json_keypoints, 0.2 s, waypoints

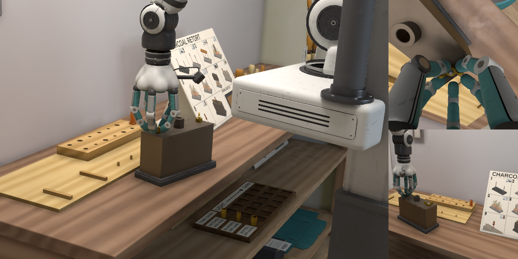R 461 96 140, 0 0 -100, 12 99 0, 24, tips 0 -20 146, 19 -7 147, 12 16 146, -12 16 147, -19 -5 146. Base. Camera -531 1188 580, 60 -75 -29, -77 -64 6
{"arm": {"points": [461.1, 96.8, 259.5, 458.0, 74.5, 139.6, 463.2, 118.1, 139.4], "thumb": [0.0, -19.9, 146.2], "index": [19.1, -7.0, 146.7], "middle": [11.6, 15.9, 146.3], "ring": [-11.8, 16.5, 146.9], "little": [-19.4, -5.3, 146.5]}, "base": [0.0, 0.0, 0.000]}

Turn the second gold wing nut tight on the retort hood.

{"arm": {"points": [462.9, 95.9, 259.6, 451.1, 77.3, 139.6, 475.1, 113.8, 139.6], "thumb": [0.0, -19.8, 146.1], "index": [18.3, -5.4, 146.0], "middle": [11.6, 15.7, 146.3], "ring": [-11.4, 15.5, 146.5], "little": [-18.8, -6.5, 146.4]}, "base": [0.0, -0.1, 0.000]}
